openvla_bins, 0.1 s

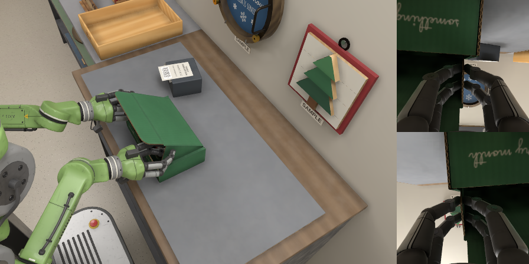R -85 64 929, 82 -17 54, -47 -74 48, 0, tips 18 -8 146, 18 5 145, -18 8 146, -18 -6 146. L -196 -92 1041, 81 -19 56, -53 -66 53, 0, tips 18 7 146, 18 -7 146, -18 -7 146, -18 8 147. Base. Camera 904, 3 -60 -80

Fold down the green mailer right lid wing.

128 128 128 128 128 128 0 128 128 128 128 128 128 128 128 128 128 128 128 126 129 126 128 128 128 0 128 128 128 128 128 128 128 128 128 128 128 128 128 128 128
